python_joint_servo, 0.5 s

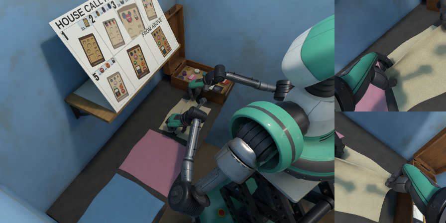R joints 44 12 -49 95 23 -74 28, 523 57 57, -3 7 -100, 90 44 1, 0, tips 12 47 124, 22 45 124, 6 59 125, -10 43 56, -22 41 51. L joints 9 47 -28 129 8 -86 72, 425 225 26, 2 -5 -100, -90 -44 1, 42, tips 15 -19 124, 24 -76 125, 6 -76 125, -10 -40 66, -22 -39 60. Torso joints 234. Base. Camera -109 601 912, 56 -34 -76, -54 -84 -3
right.servo_j([0.765, 0.210, -0.861, 1.655, 0.394, -1.283, 0.490])
right.gripper.move(0.000)
right.move_thumb(0.012, 0.047, 0.124)
right.move_index(0.022, 0.045, 0.124)
right.move_middle(0.006, 0.059, 0.125)
right.move_ring(-0.010, 0.043, 0.056)
right.move_little(-0.022, 0.041, 0.051)
left.servo_j([0.164, 0.827, -0.494, 2.255, 0.143, -1.494, 1.252])
left.gripper.move(0.042)
left.move_thumb(0.015, -0.019, 0.124)
left.move_index(0.024, -0.076, 0.125)
left.move_middle(0.006, -0.076, 0.125)
left.move_ring(-0.010, -0.040, 0.066)
left.move_little(-0.022, -0.039, 0.060)
torso.move(0.234)
base.move(0.000, 0.000, 0.000)

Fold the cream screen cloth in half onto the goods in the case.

right.move_thumb(0.018, 0.075, 0.110)
right.move_index(0.019, 0.033, 0.118)
right.move_middle(0.005, 0.044, 0.118)
right.move_ring(-0.010, 0.042, 0.056)
right.move_little(-0.021, 0.041, 0.052)
left.servo_j([0.167, 0.815, -0.507, 2.238, 0.125, -1.496, 1.255])
left.gripper.move(0.040)
left.move_thumb(0.015, -0.021, 0.124)
left.move_index(0.024, -0.073, 0.125)
left.move_middle(0.006, -0.074, 0.125)
left.move_little(-0.021, -0.039, 0.060)
